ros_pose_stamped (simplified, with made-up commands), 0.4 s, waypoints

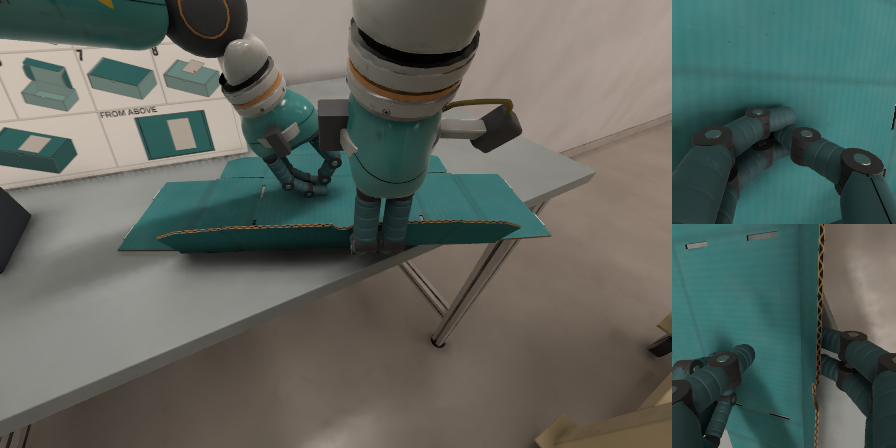R 400 -32 64, 36 2 -93, -93 -4 -36, 44, tips 0 -31 146, 12 30 147, -12 30 147. L 514 25 15, 23 -36 -91, 4 -93 38, 0, tips 0 1 142, 12 0 144, -12 4 143. Base. Head 0 44. Camera 190 0 246, 72 0 -70, 0 -100 0
right_pose: {position: {x: 0.4000, y: -0.0321, z: 0.0639}, orientation: {x: -0.709, y: 0.682, z: -0.124, w: 0.132}}
right_gripper: {position: 0.0441}
right_thumb: {thumb_x: 0.0000, thumb_y: -0.0312, thumb_z: 0.1455}
right_index: {index_x: 0.0115, index_y: 0.0300, index_z: 0.1467}
right_middle: {middle_x: -0.0115, middle_y: 0.0301, middle_z: 0.1465}
left_pose: {position: {x: 0.5135, y: 0.0255, z: 0.0153}, orientation: {x: 0.975, y: 0.041, z: 0.108, w: 0.188}}
left_gripper: {position: 0.0000}
left_thumb: {thumb_x: 0.0000, thumb_y: 0.0010, thumb_z: 0.1417}
left_index: {index_x: 0.0115, index_y: 0.0003, index_z: 0.1444}
left_middle: {middle_x: -0.0115, middle_y: 0.0036, middle_z: 0.1428}
base: {forward: 0.0000, left: 0.0000, turn_left: 0.000}
head: {pan: 0.002, tilt: 0.770}

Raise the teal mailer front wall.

right_pose: {position: {x: 0.4475, y: -0.0303, z: 0.0623}, orientation: {x: -0.702, y: 0.674, z: -0.159, w: 0.168}}
right_gripper: {position: 0.0435}
right_thumb: {thumb_x: 0.0000, thumb_y: -0.0315, thumb_z: 0.1457}
right_index: {index_x: 0.0115, index_y: 0.0294, index_z: 0.1466}
right_middle: {middle_x: -0.0115, middle_y: 0.0295, middle_z: 0.1464}
left_pose: {position: {x: 0.5141, y: 0.0250, z: 0.0063}, orientation: {x: 0.975, y: 0.042, z: 0.108, w: 0.187}}
left_thumb: {thumb_x: 0.0000, thumb_y: -0.0183, thumb_z: 0.1288}
left_index: {index_x: 0.0115, index_y: 0.0170, index_z: 0.1343}
left_middle: {middle_x: -0.0115, middle_y: 0.0163, middle_z: 0.1354}
base: {forward: 0.0005, left: 0.0000, turn_left: 0.000}
head: {pan: 0.000, tilt: 0.768}
